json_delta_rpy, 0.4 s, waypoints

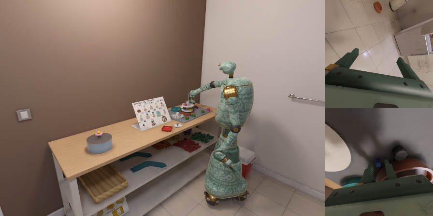R 501 -446 894, 13 21 -97, -84 54 1, 32. L -77 325 589, -75 26 -60, -18 80 57, 110. Base. Camera 128 1799 1621, 31 -90 -30, -95 -32 0

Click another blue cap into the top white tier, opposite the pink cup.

{"right": {"position": {"x": -0.3, "y": -0.5, "z": -7.9}, "rotation": {"roll": -0.1, "pitch": -0.2, "yaw": -0.1}}, "left": {"position": {"x": -0.3, "y": 0.1, "z": 0.0}}}
